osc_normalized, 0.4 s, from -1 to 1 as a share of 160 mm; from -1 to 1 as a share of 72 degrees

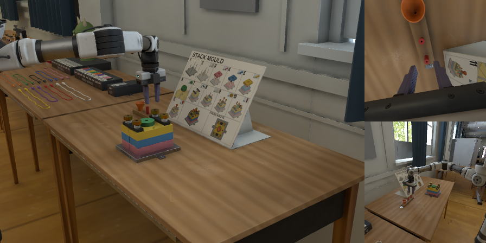R 774 237 90, 1 0 -100, 94 33 1, 36. Base. Camera 482 -1349 564, 24 91 -33, 97 -26 -2

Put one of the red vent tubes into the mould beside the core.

[0.018, -0.009, -0.134, 0.000, 0.000, 0.000, 0.34, 0.000, 0.000, 0.000]
